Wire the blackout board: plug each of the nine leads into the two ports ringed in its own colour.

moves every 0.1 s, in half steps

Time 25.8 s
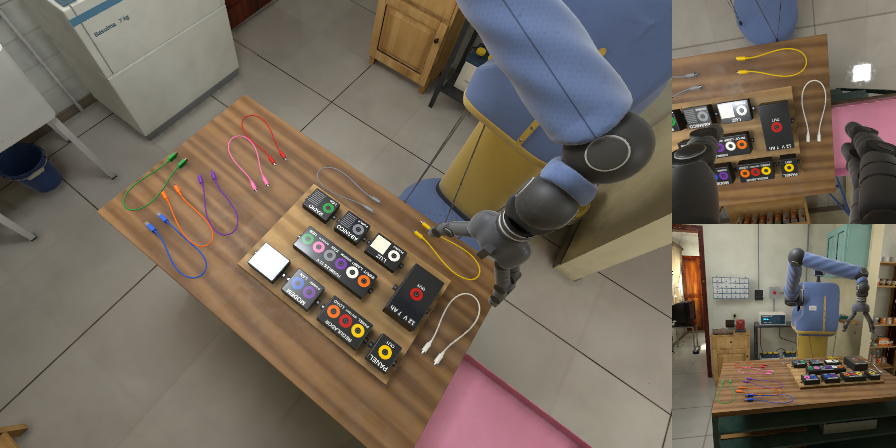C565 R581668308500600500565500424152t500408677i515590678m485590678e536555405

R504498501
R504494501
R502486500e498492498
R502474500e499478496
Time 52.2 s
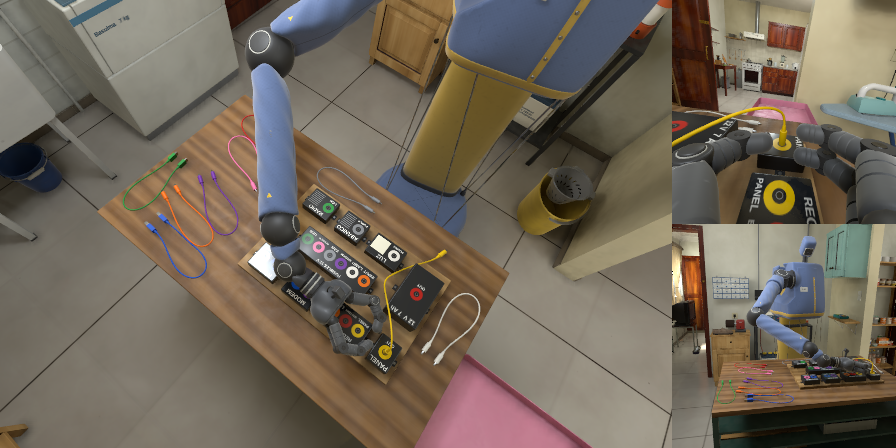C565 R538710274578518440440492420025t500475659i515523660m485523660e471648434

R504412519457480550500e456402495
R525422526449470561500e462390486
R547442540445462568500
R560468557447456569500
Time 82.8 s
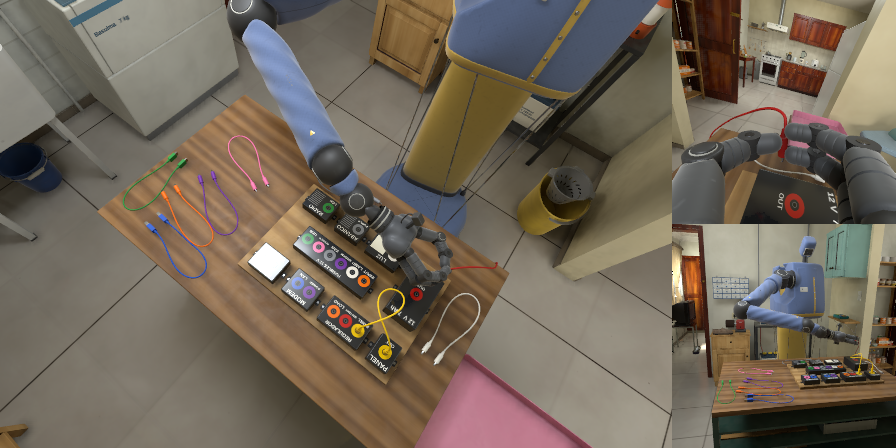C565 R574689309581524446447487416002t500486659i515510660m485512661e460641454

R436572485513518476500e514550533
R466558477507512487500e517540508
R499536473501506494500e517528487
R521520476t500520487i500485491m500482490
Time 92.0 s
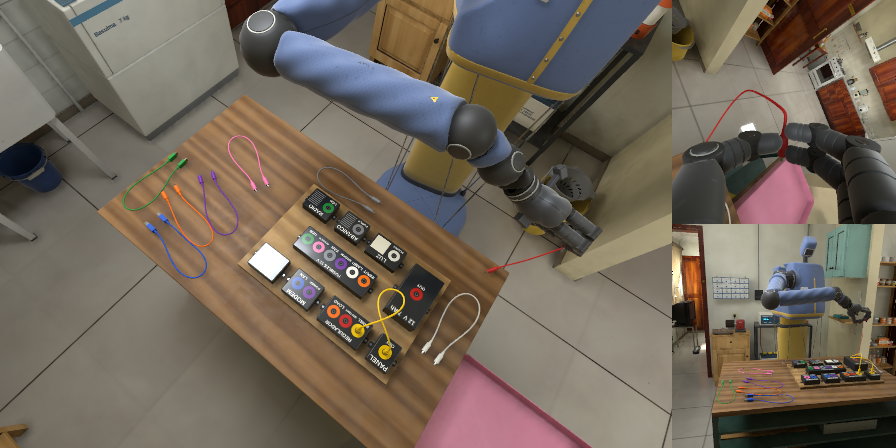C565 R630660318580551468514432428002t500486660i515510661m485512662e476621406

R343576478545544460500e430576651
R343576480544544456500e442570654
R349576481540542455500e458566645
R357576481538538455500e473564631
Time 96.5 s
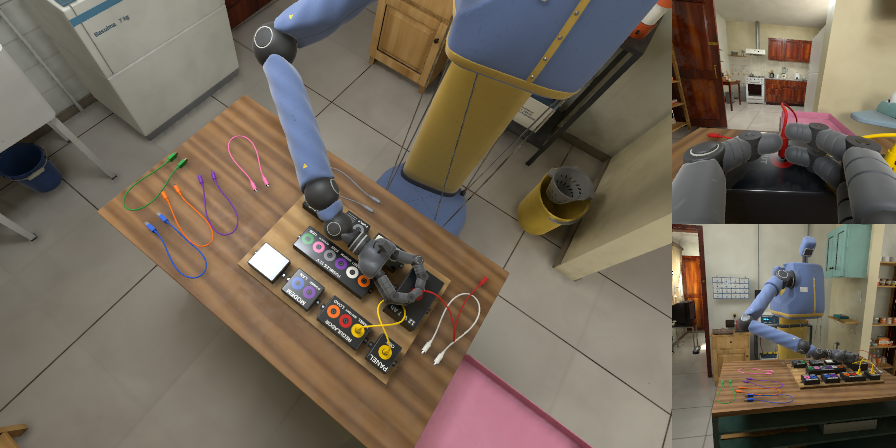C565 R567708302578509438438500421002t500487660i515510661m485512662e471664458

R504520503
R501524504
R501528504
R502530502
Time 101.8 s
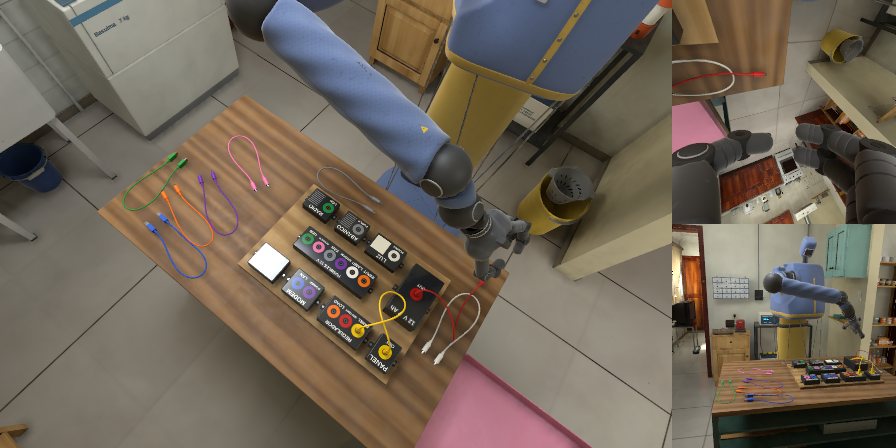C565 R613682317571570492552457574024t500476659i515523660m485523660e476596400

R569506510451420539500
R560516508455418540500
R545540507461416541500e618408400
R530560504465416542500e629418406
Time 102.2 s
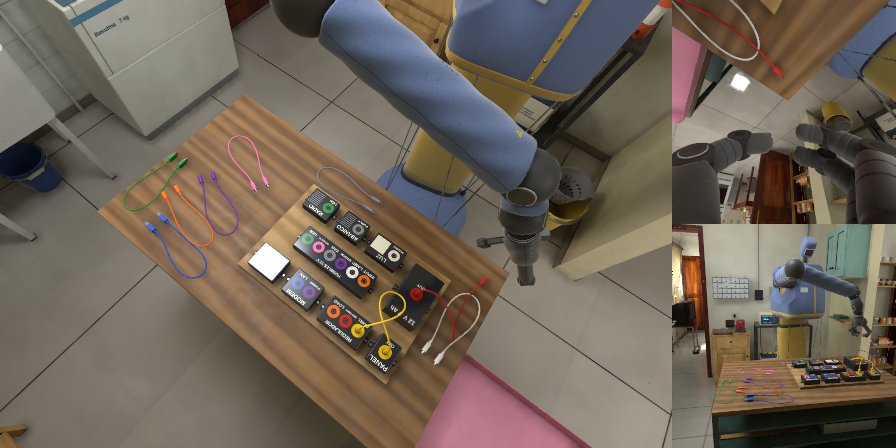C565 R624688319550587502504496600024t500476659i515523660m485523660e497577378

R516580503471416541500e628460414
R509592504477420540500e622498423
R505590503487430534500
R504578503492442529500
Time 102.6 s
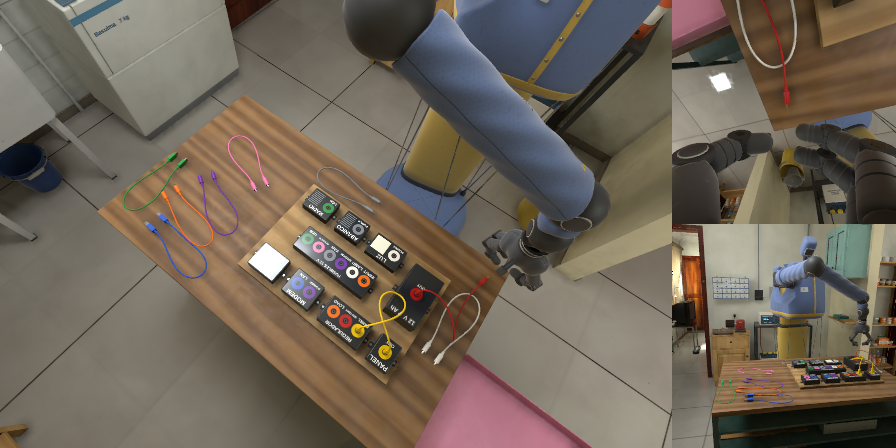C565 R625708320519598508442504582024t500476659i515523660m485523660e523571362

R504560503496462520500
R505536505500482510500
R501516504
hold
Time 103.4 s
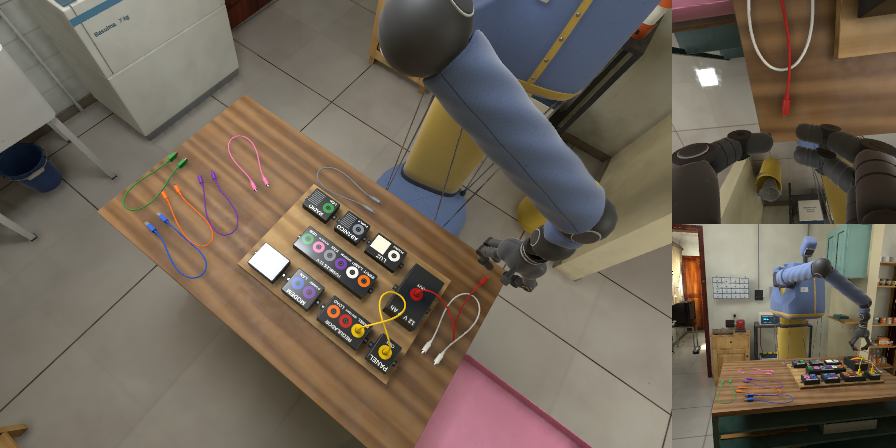C565 R625716320511599510432501573024t500476659i515523660m485523660e534573356

R497510495498502502500
R490524490
R481530482497504504500
R475530474497506504500
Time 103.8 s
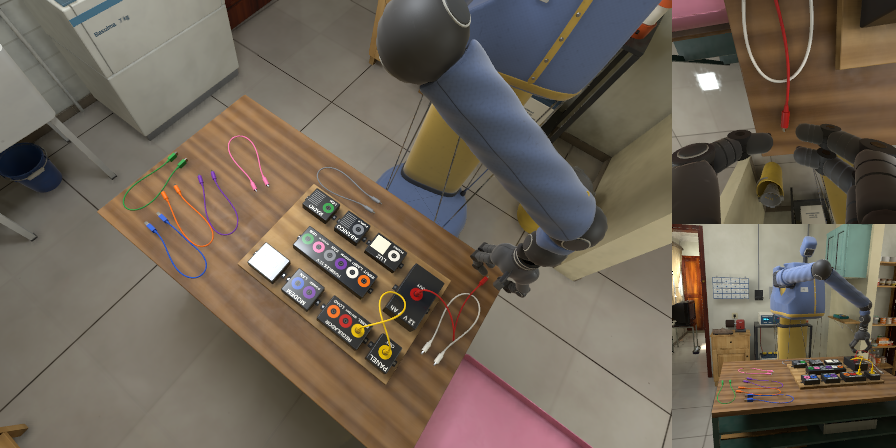C565 R623720317510599508433501575024t500476659i515523660m485523660e534575356

R478530479497504504500
R485528485
R495524493
R500522498500502502500
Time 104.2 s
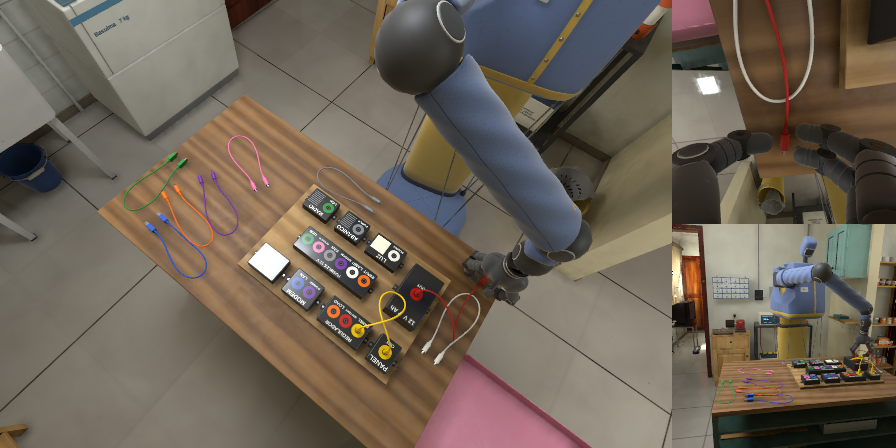C565 R619726314509599507435500576024t500476659i515523660m485523660e534579356

R502518500
R502514500
R502510502
R502506502
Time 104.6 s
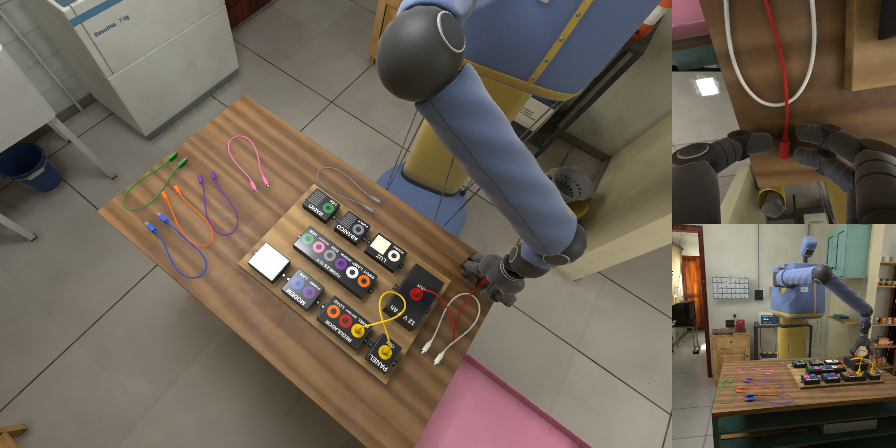C565 R619730314508599507435500576024t500476659i515523660m485523660e535582355

R502502500
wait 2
Rt500504500i500496500m500496500
Rt500505500i500495500m500495500
Rm500495500
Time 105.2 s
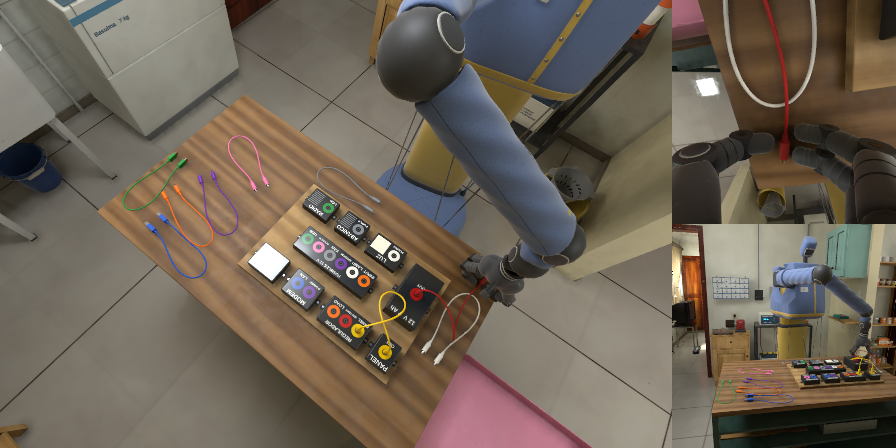C565 R619730314508599507435500576021t500478659i515521660m485521660e536582355

Rt500504500i500496500m500495500
Rt500503500i500496501m500495500
Rt500503500i500496501m500495500
Rt500504500i500495501m500495500
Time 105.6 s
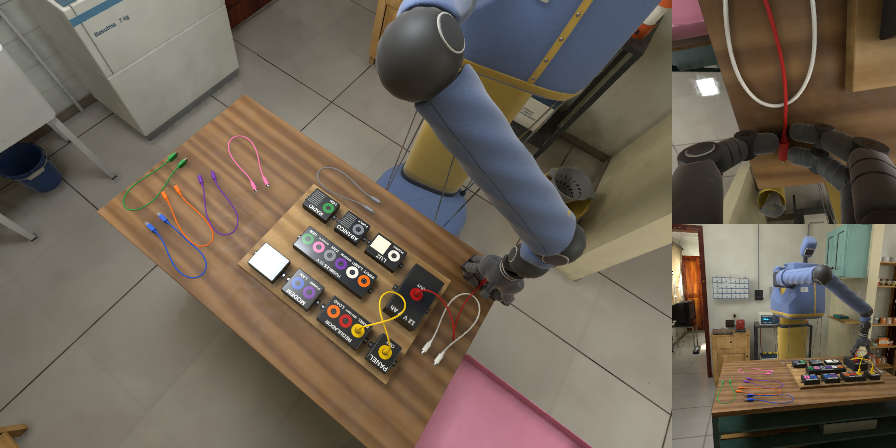C565 R619730314508599507435500576009t500483659i515515660m485514660e535582355

Rt500504500i500495500m500495500
Rt500499500i500495500m500499500
R504500501i500495500
R504502501i500495499
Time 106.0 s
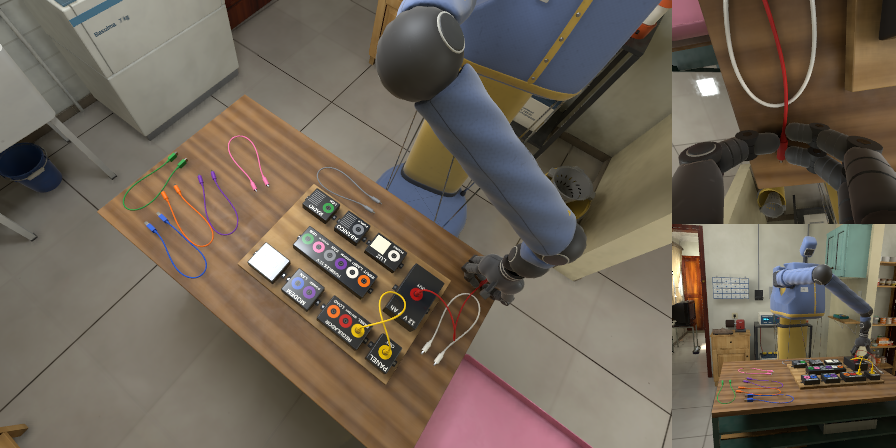C565 R619730314508599507435500576006t500483659i515510660m485512661e536582355

Ri500495500
R502502502i500495500
Ri500495500
Rt500505498i500498499m500497499
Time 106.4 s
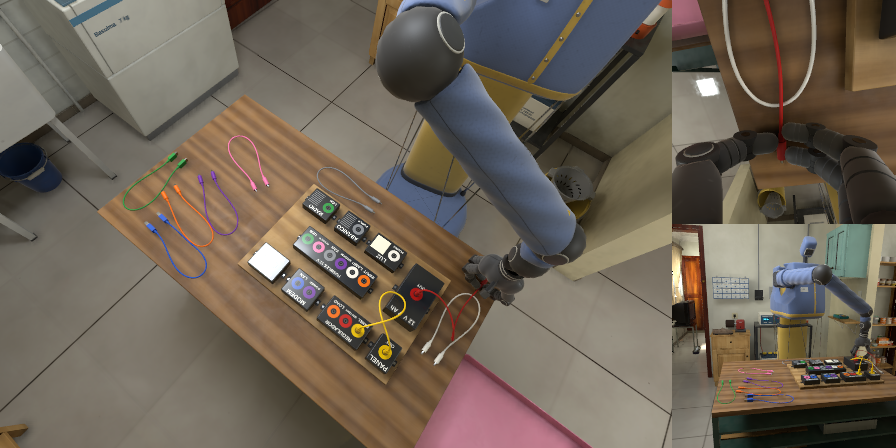C565 R619731314508599507435500576005t500482659i515507660m485512660e535583355

Rt500512494i500493496m500491496
Rt500518489i500488492m500486492
R502502500t500519488i500486491m500484491
Rt500518489i500485491
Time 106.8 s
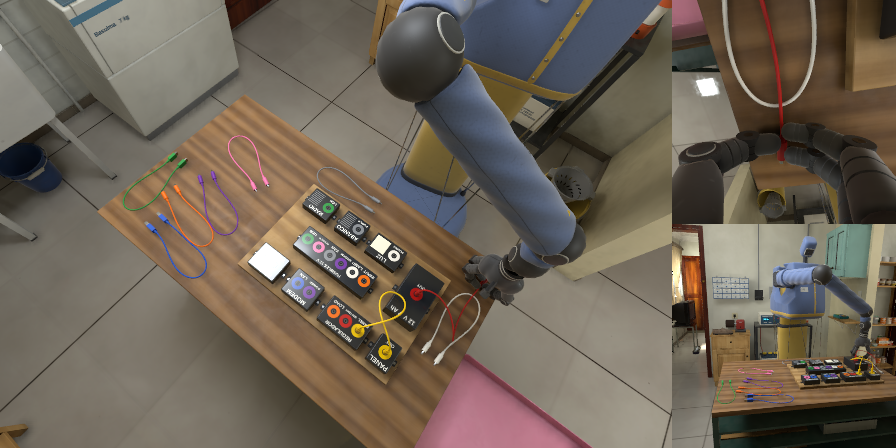C565 R619731314508599507435500576001t500485658i515506659m485511660e536583355

hold
Rt500518489
R504502501m500484490
hold
hold
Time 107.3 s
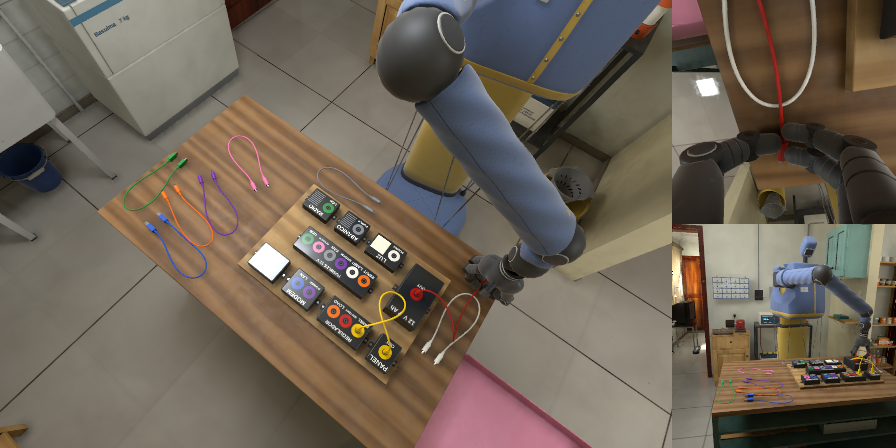C565 R619731314508599507435500576001t500486658i515506659m485511660e536583355

R502490500
R502474500
R504444501498500498500t500517489m500485491
R502420502497506495500t500514492i500488493m500487493
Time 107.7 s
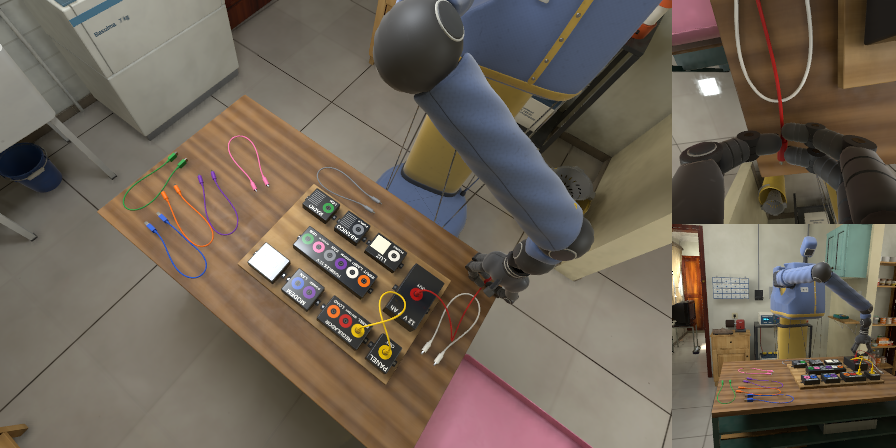C565 R619725314509599507435501576001t500486658i515506660m485511660e534579356

R496398501500524490500t500513493i500488494
R485388501504544482500t500515491i500487492m500486492e411466547
R472394498510564473500t500517489i500485491m500485491e381492565
R458408494517578469500t500519488i500484490m500484490e368524577
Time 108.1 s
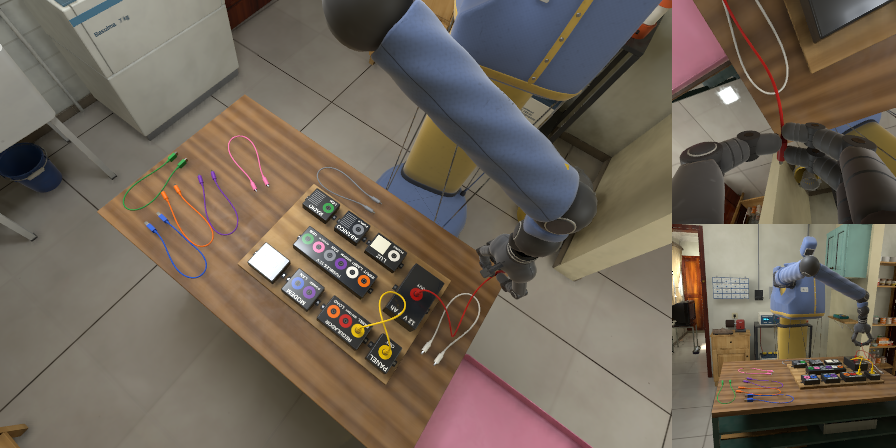C565 R615701313525597503468505595001t500486658i515506660m485511660e516571366

R442432492525586466500e368548585
R431450488529588467500
R423468488533590466500m500483490
R417480487536590464500
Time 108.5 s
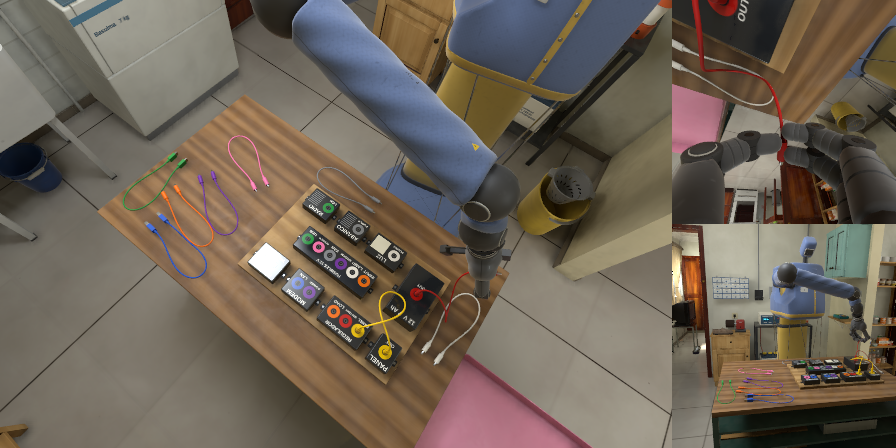C565 R600691311548588499531484594000t500486659i515506661m485511660e489582385

R413494486540588463500e402594609
R411500486545588460500e415592607
R411502486547584459500e427590606
R411502488549582459500e437588608
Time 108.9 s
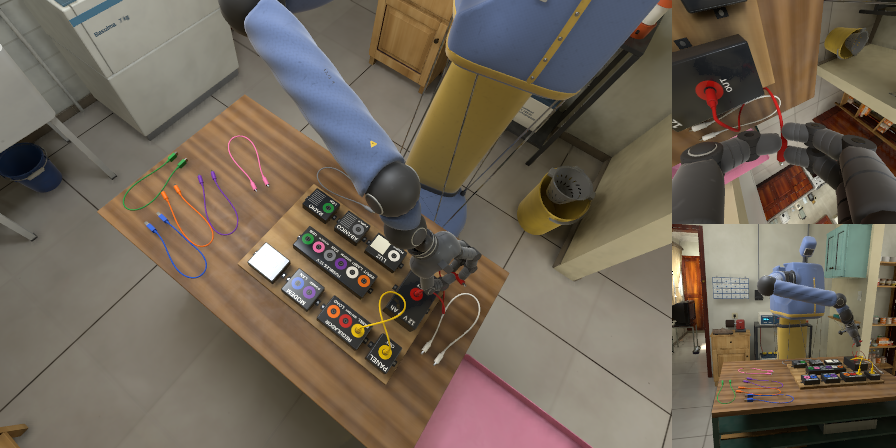C565 R582690307567573489568445549000t500486659i515507661m485511661e471600407

R409502486552578457500e451588602
R407500485554576454500e459584600
R405502485557574452500e468580596
R403502486557570450500e475576591
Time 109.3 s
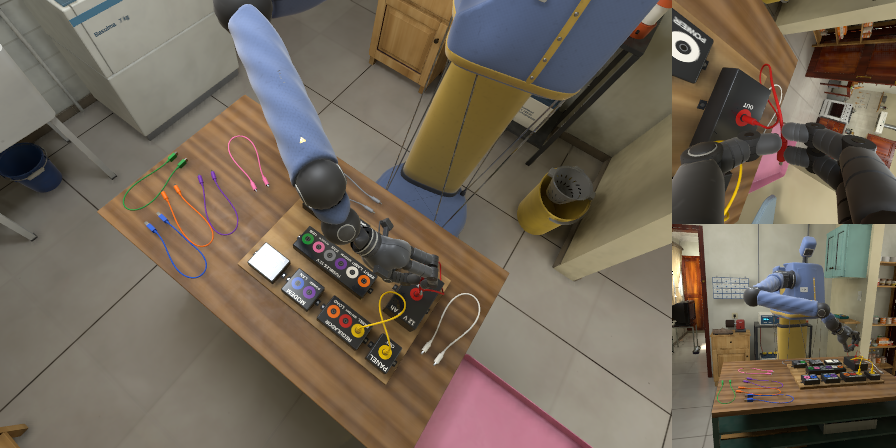C565 R561690303579556475554417484000t500486659i515507661m485511661e462617428

R401502486557568448500e482574588
R399500484560564447500e490570580
R397500483561560443500e496568569
R395500483559556441500e501566564
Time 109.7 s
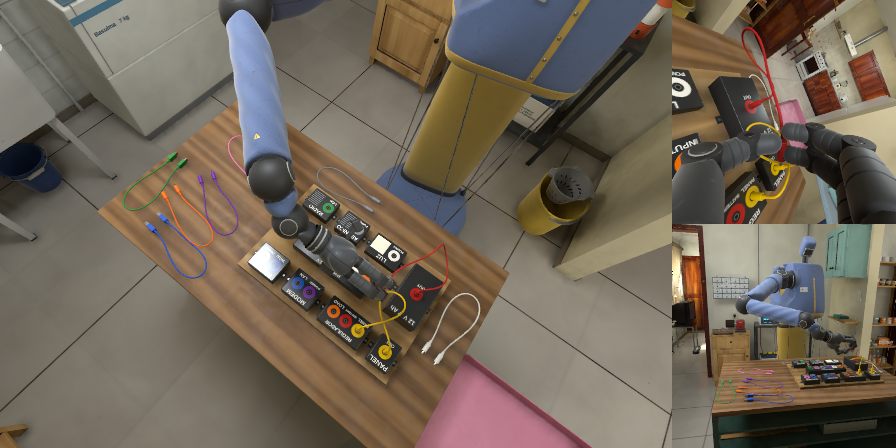C565 R539690300582539459502426433000t500486659i515506661m485511661e459630445

R393502484559554439500e507566557
R393500484560550437500e513566548
R407508485556542436500e520568533
R423520486552534437500e526570522
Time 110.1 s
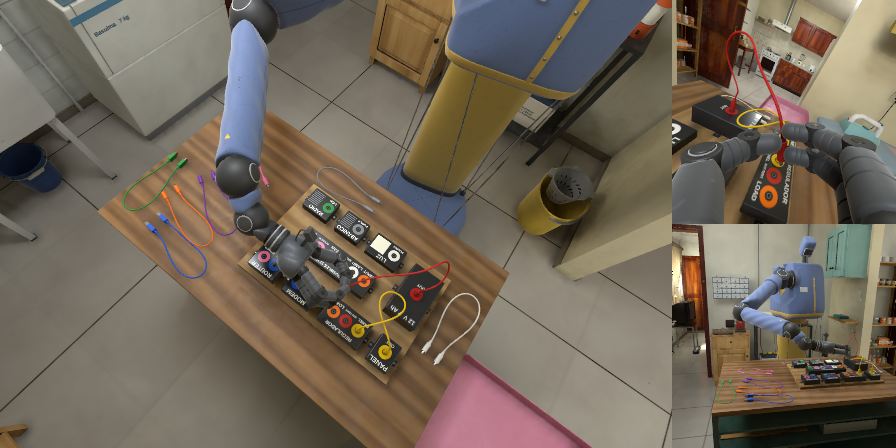C565 R517691296580523444451471418000t500486659i515506661m485511661e461643455

R454538485539524449500e531568506
R485556483524516464500e535564491
R517564477513508478500e536554475
R536558473
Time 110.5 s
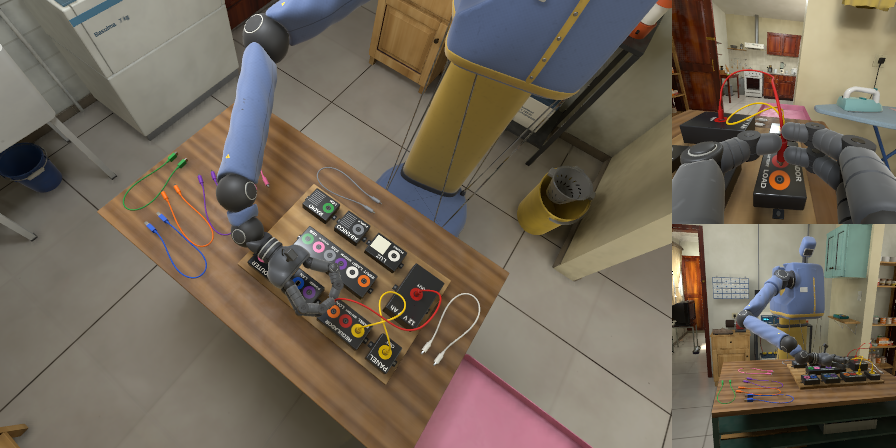C565 R514702291579513440440498420000t500486659i515506661m485511661e467656454

R547542469500502498500
R543522470t500517489i500485491m500485491
R535506479t500515491i500487492m500486493
R523498488t500514491m500487493
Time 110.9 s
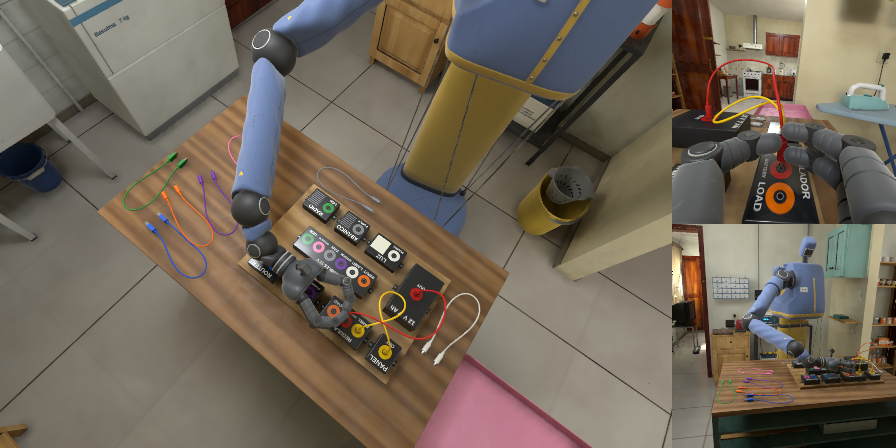C565 R522707286579513439439498421001t500486659i515506661m485511661e472661448

R513496495
hold
R502496500
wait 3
R502500502
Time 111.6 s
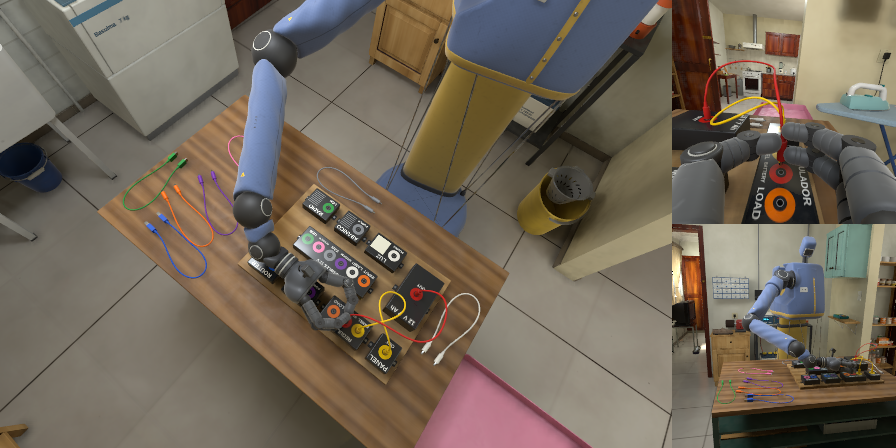C565 R522707285578513439439498421001t500485659i515506661m485511661e472661447

R500504502498500498500
R498508502
R500510502498500498500
R502508500
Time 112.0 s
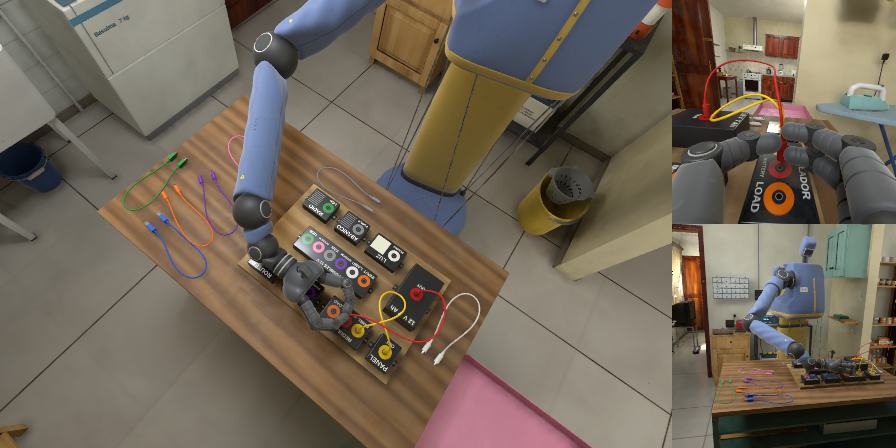C565 R521709285579511439439498421001t500485659i515506661m485511661e473662447

R506508499
R506506499
R508506500
R506506499
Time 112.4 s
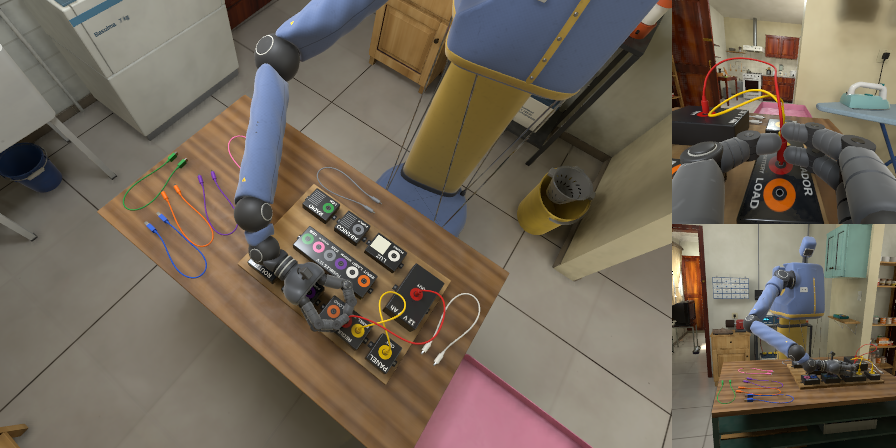C565 R522711285579511439439499421001t500485659i515506661m485511661e474663446

R504508501
R502510502
R502496500t500516490i500486492m500486492
Rt500517489i500486491m500485491
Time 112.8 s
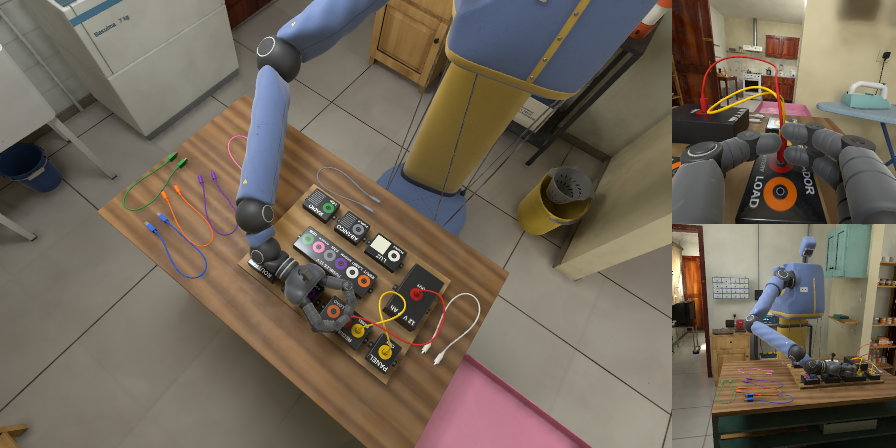C565 R522712285579511439439499421000t500485659i515506661m485511661e475664446

R502492502
hold
hold
hold
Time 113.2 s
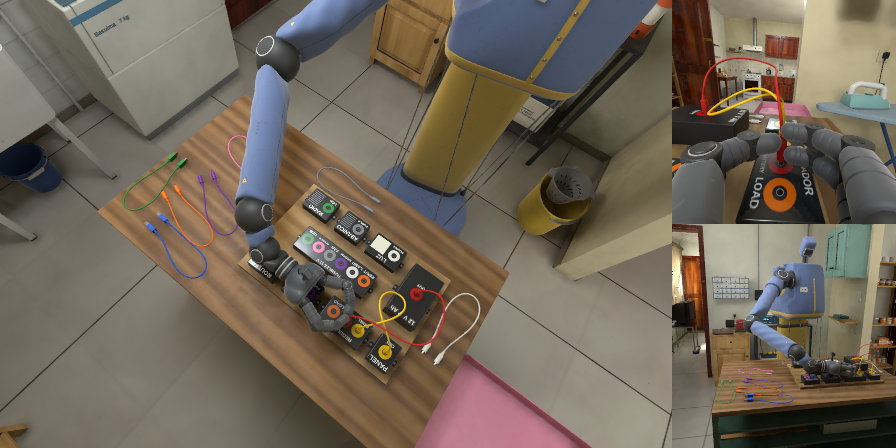C565 R522711285579511439439498421000t500485659i515506661m485511661e474664446

Rt500516490i500487492m500486492
R504500503t500515491i500488493m500487493
R504502503498500498500
R504504503t500516490i500487492m500486492
R504506503t500518489i500485491m500485491
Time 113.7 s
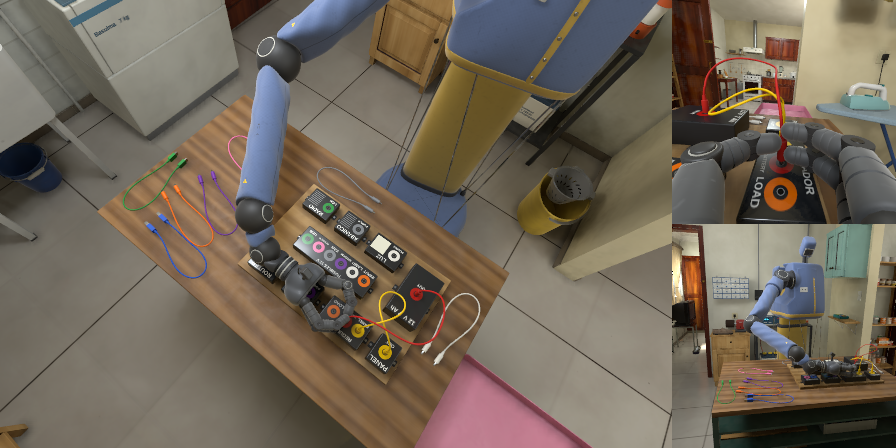C565 R522712285579510439439498421000t500485659i515506661m485511661e475664446

R504510503t500519487i500484490m500483490
R504512503t500520486i500483489m500482489
R504514503
R504518503
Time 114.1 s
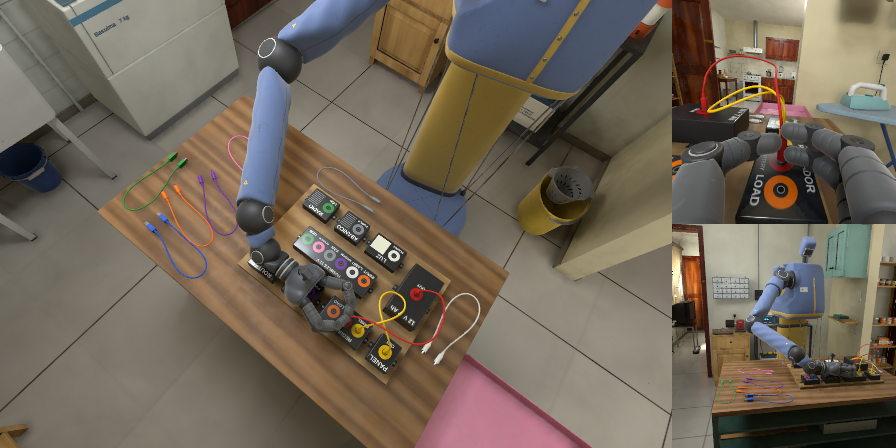C565 R522713285579510439439498421000t500486660i515506661m485511661e475665445

R502520502
R504520503
R504524503
R504528503
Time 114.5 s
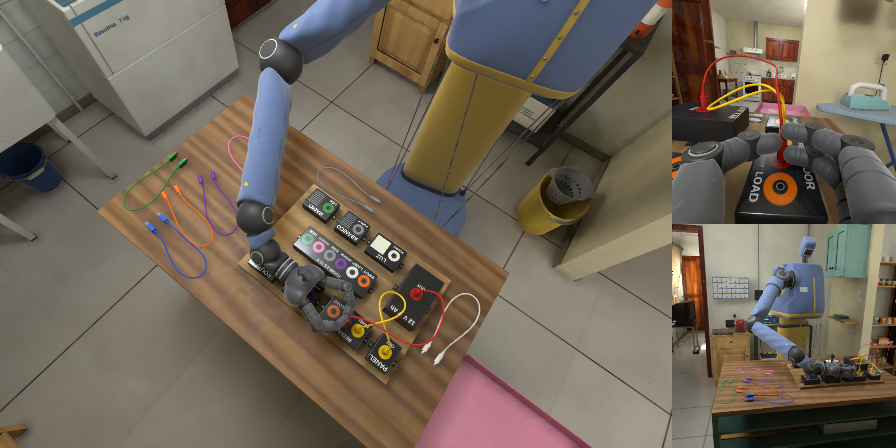C565 R522713285579509439439498421000t500486660i515506661m485510661e476665445

R504534503
R503538505
R502500500502500500500
R504498501
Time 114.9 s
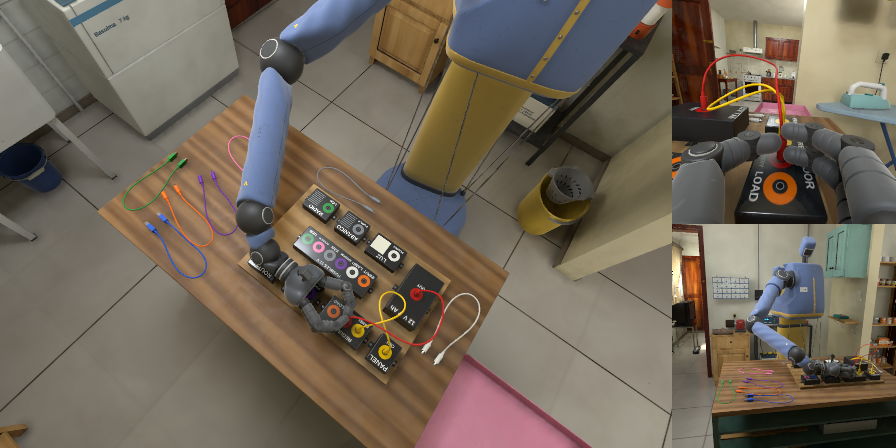C565 R522713285579509439439499421000t500485660i515506661m485510661e476665444

R504500501
hold
hold
hold
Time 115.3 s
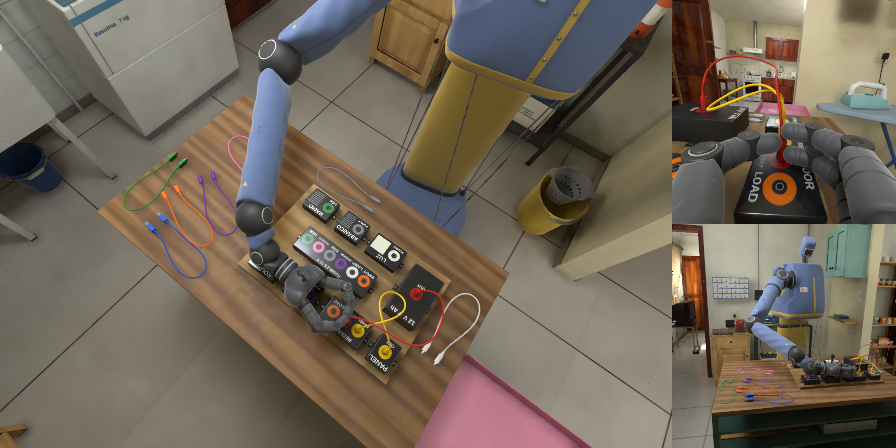C565 R522713285579509439439499421000t500485660i515506661m485510661e476665445

R504496503
hold
hold
hold
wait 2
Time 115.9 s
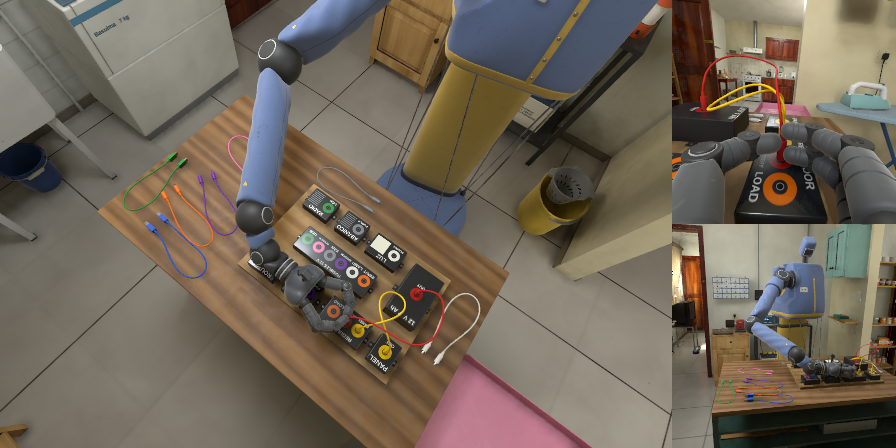C565 R522713285579509439439498421000t500486660i515506661m485510661e476665445

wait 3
R504498503t500517488i500488491m500486491
R504500503t500505495i500501496m500498495
Rt500493500i500514499m500509498
R504500503t500490501i500516500m500512499
Rt500488501i500515500m500512500
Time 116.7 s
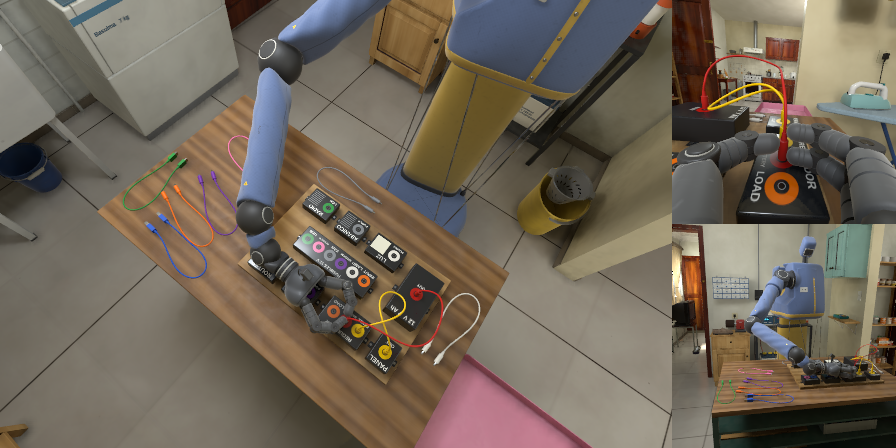C565 R522714285579509439439498421007t500484658i515512659m485514659e476665445

Rt500494500i500508501m500507501
Rt500499499i500502500m500502500
hold
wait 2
R502498502
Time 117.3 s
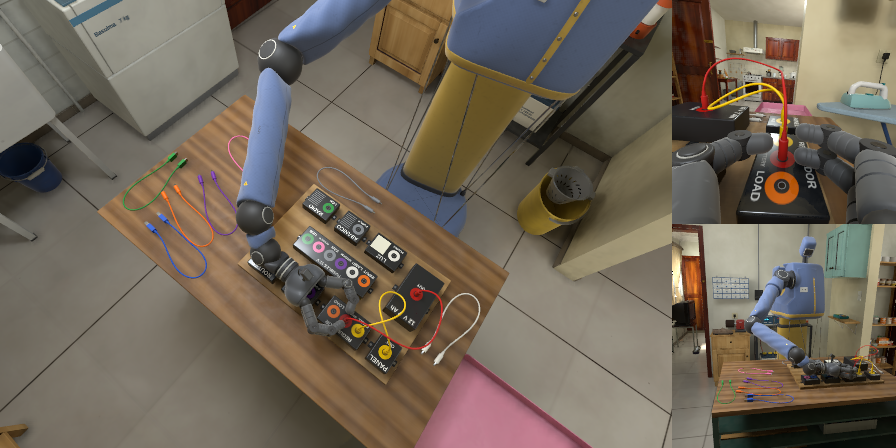C565 R522714285579509439439498421024t500476659i515523660m485523660e476665446

R499498504
R490496510
R480496520
R470488529
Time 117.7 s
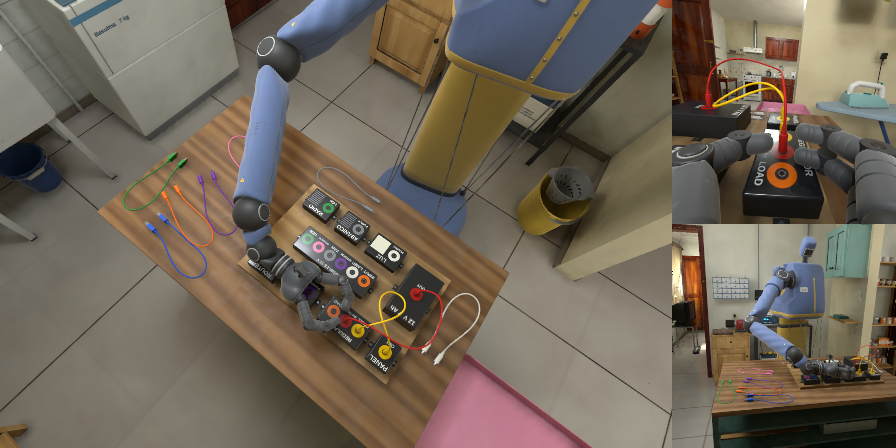C565 R519714288579510439439499421024t500476659i515522660m485523660e475665447

R463474533500500502500
R468446528498498508500
R478418520500494512500
R478408520505492517500
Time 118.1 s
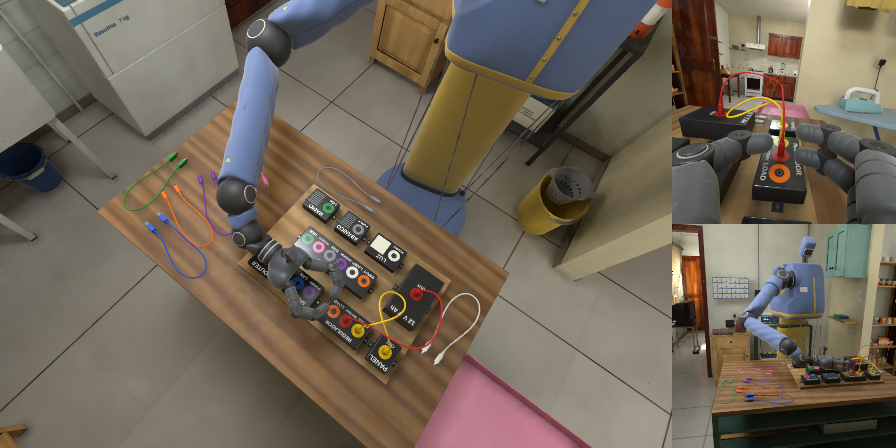C565 R512701293579514441441495420024t500476659i515522660m485523660e469658453

R468418528510492522500e451412508
R442440545515496526500e449406520
R418468561521502525500e454412534
R399488573523506525500
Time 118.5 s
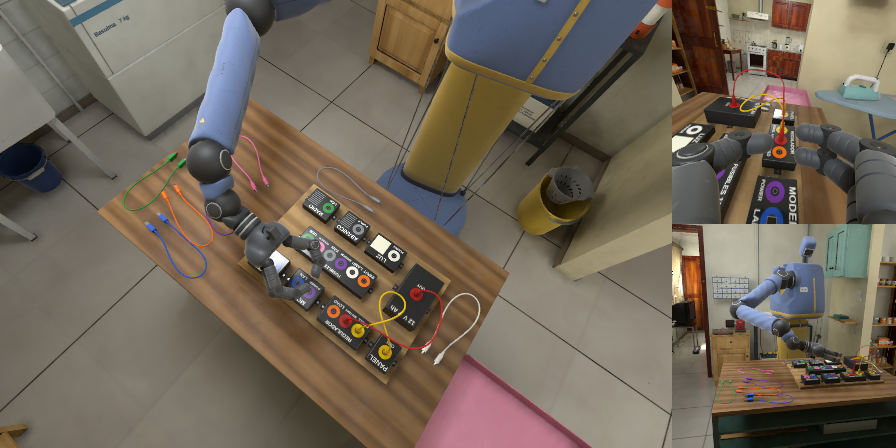C565 R498692304575535444442495419024t500476659i515522660m485523660e458640460

R392494580525508526500
R391496582526510524500
R391494582526512522500
R389494582527514520500e479438543
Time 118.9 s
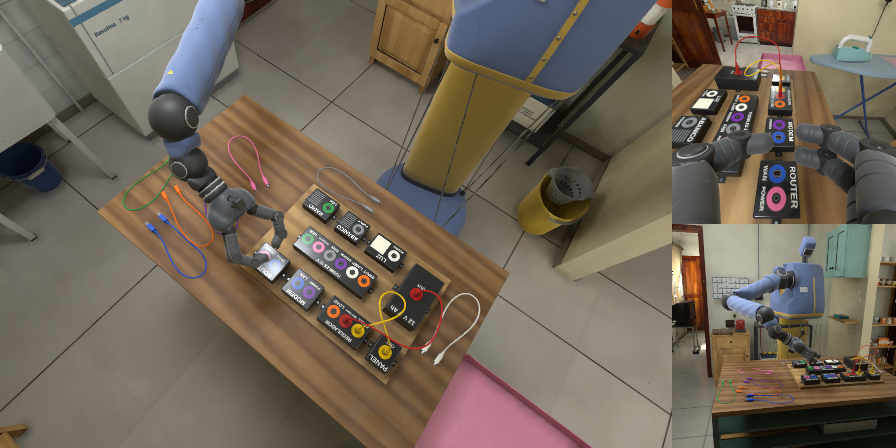C565 R473692321563556446436499423024t500476659i515522660m485523660e452626472

R390496580525516519500e482442539
R388496581525516519500
R391496582525518517500
R392496580525520517500
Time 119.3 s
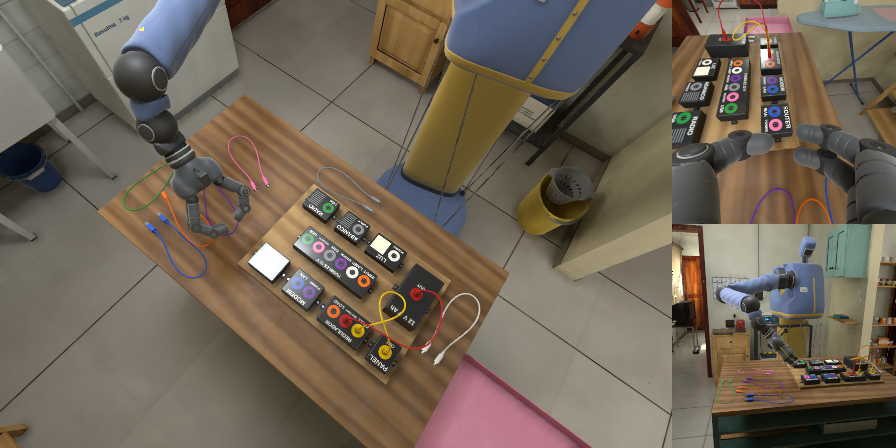C565 R448693339548572450426503433024t500476659i515522660m485523660e449616483

R391496582523520517500
R392496580523520515500e496468518
R389496582523522515500e497470516
R389496582525524515500e498472510
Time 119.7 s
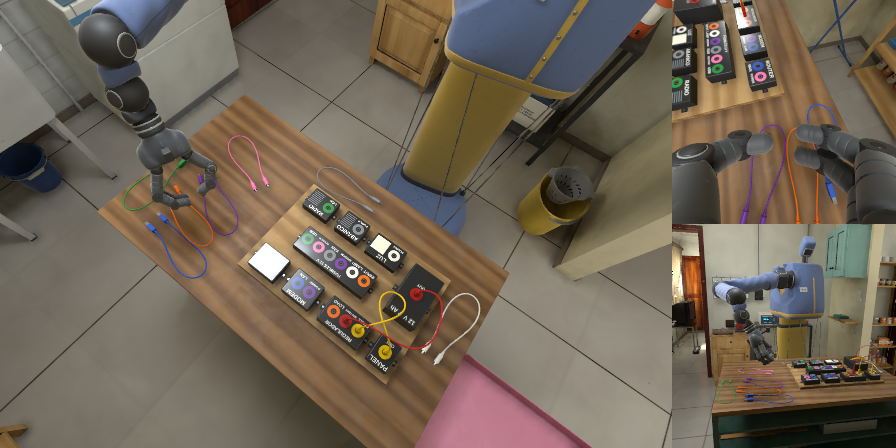C565 R424693356532584457416505446024t500476659i515522660m485523660e447608490

R391496582525526515500
R392494578525524517500
R390496580527524518500
R404502570529522516500
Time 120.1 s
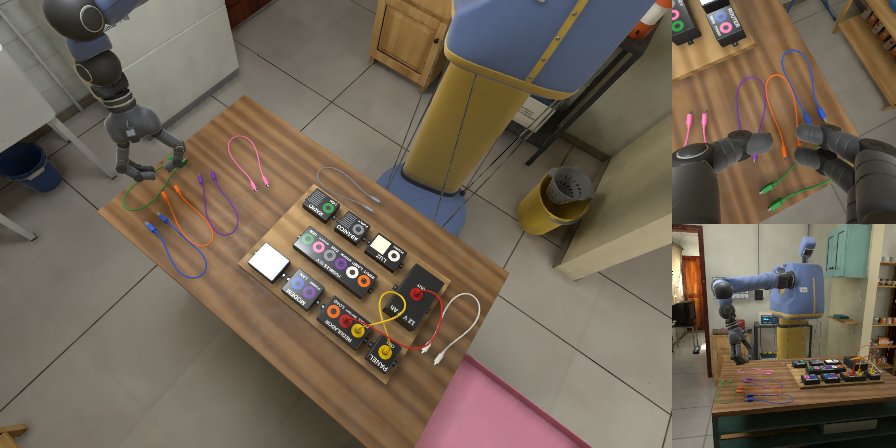C565 R400693373516594469407503463024t500476659i515522660m485523660e447604491

R421510557531520517500
R450534537537514518500e500490420
R474560517545506519500e504488382
R491578504547502520500e509488365
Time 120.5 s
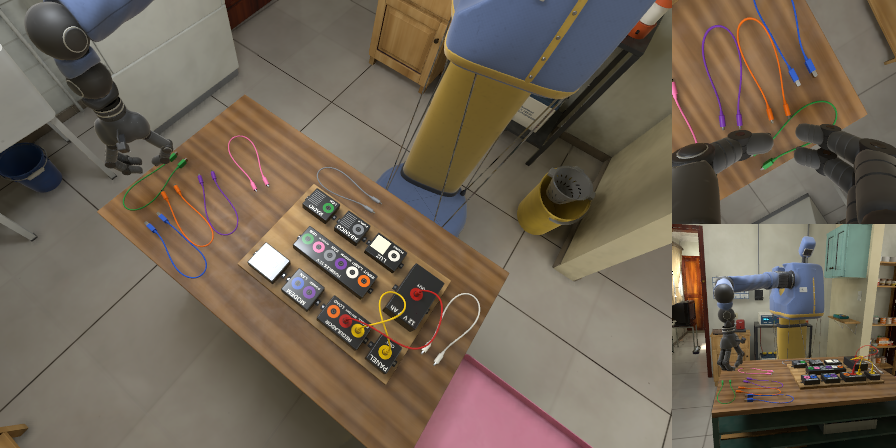C565 R389703381503600494404502471024t500476659i515522660m485523660e447601478

R500588498543500517500e517494358
R502572498532500513500e520500384
R504546499518500510500e513502417
R504522501e508500453
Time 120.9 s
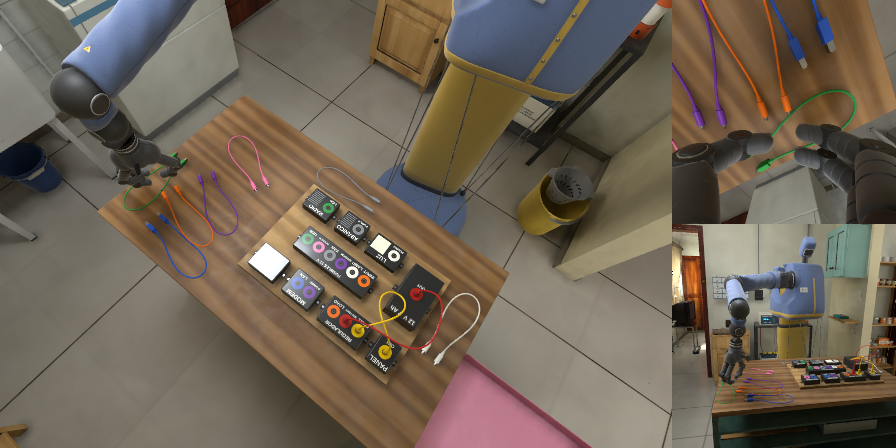C565 R388717382496599514404500472024t500476659i515522660m485523660e449599459

R504504501
hold
hold
hold
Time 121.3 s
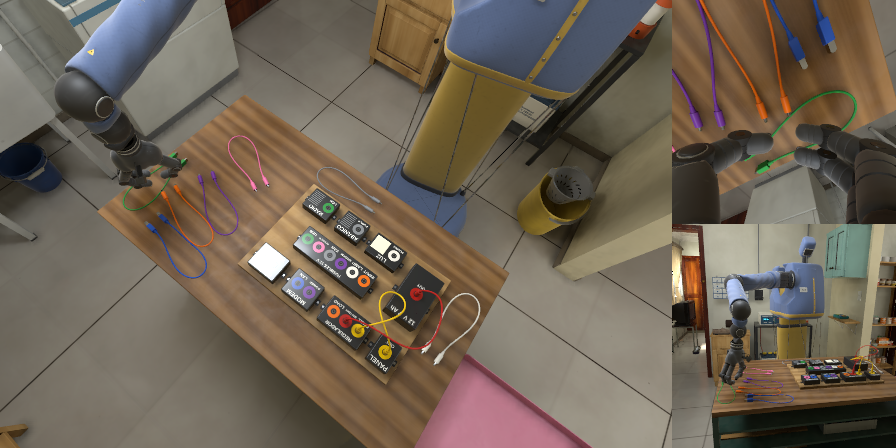C565 R388717382495599514404499472024t500476659i515522660m485523660e449598457

hold
R508508491e507506467
R512518482502498500500e512504451
R517522467e515504436
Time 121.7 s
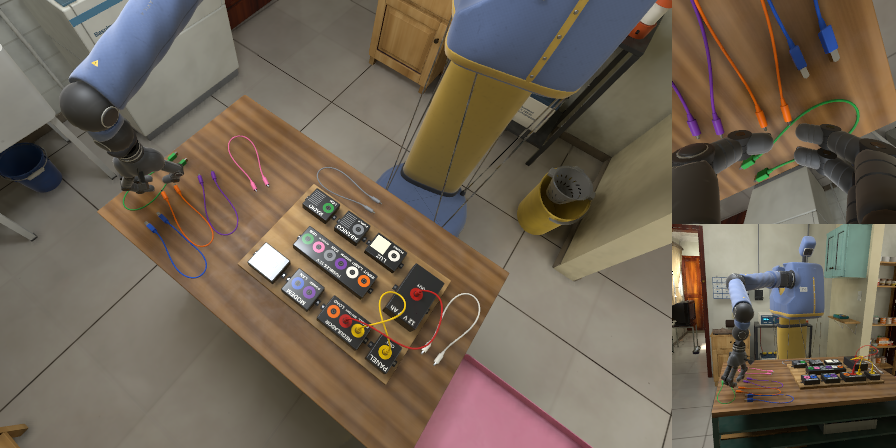C565 R390721379495599515404500471024t500476659i515522660m485523660e450598453

R518522461500498500500e517510438
R516518462e516512442
R513522478500498500500e516520452
R508520489
